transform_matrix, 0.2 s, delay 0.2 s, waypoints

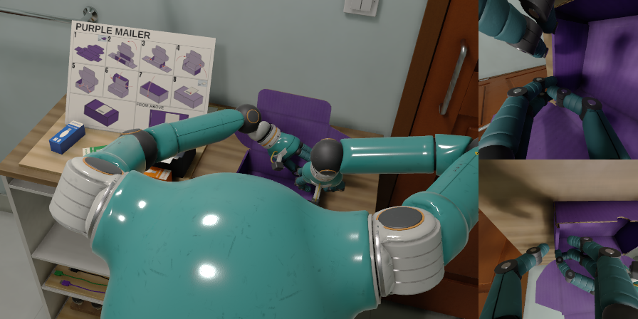R 476 -111 100, 54 3 -84, 1 100 5, 28, tips 0 -23 145, 12 22 146, -12 22 146. L 550 -101 74, 3 -79 -61, 11 61 -79, 0, tips 0 -8 138, 12 -10 147, -12 -8 149. Base. Camera -521 -92 995, 75 13 -64, 21 -98 4
right matrix: -0.840 0.013 0.543 0.476 0.036 0.999 0.032 -0.111 -0.542 0.047 -0.839 0.100; gripper: 0.028; thumb: 0.000 -0.023 0.145; index: 0.012 0.022 0.146; middle: -0.012 0.022 0.146
left matrix: -0.993 0.112 0.030 0.550 0.045 0.608 -0.793 -0.101 -0.107 -0.786 -0.608 0.074; gripper: 0.000; thumb: 0.000 -0.008 0.138; index: 0.012 -0.010 0.147; middle: -0.012 -0.008 0.149
base: 0.000 0.000 0.000

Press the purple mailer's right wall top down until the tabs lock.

right matrix: -0.841 0.012 0.541 0.478 0.035 0.999 0.032 -0.110 -0.540 0.046 -0.840 0.098; gripper: 0.027; thumb: 0.000 -0.022 0.146; middle: -0.012 0.021 0.147
left matrix: -0.994 0.104 0.027 0.551 0.045 0.629 -0.776 -0.093 -0.098 -0.770 -0.630 0.059; thumb: 0.000 0.004 0.144; index: 0.012 -0.004 0.145; middle: -0.012 0.001 0.145
